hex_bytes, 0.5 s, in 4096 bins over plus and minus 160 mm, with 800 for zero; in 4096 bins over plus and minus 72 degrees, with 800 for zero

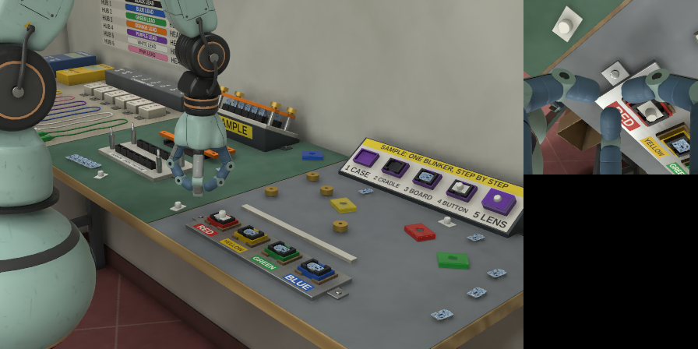R -112 476 1144, -5 100 0, 88 5 -48, 20, tips 0 -18 133, 16 9 133, -15 9 133. Base. Camera 1327, 0 36 93, 100 0 0

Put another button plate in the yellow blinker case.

8925A987182F7D3B66DC9800800800800800800800800800800800800
